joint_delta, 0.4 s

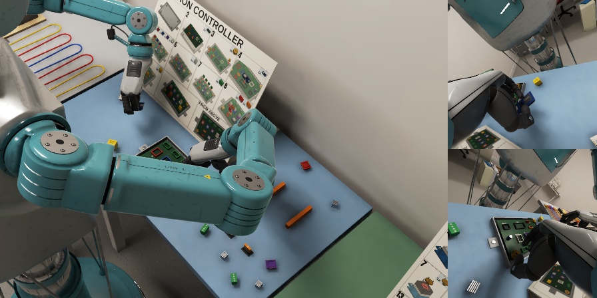R joints 71 41 -94 82 115 -66 -95, 402 -168 840, -2 2 -100, -56 83 3, 13, tips 17 27 106, 18 66 108, 7 43 74. L joints 68 30 -82 85 106 -79 -90, 386 95 880, -2 -1 -100, 75 67 -3, 10, tips 17 -28 107, 18 -62 108, 6 -44 68. Torso joints 349. Base. Camera -85 -778 1917, 42 47 -78, 76 -65 1

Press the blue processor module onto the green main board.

R493495500490498503493499t500500500i500500500m500500500 L500500500500500500500490t499498498i501505497m500500501 B500500500
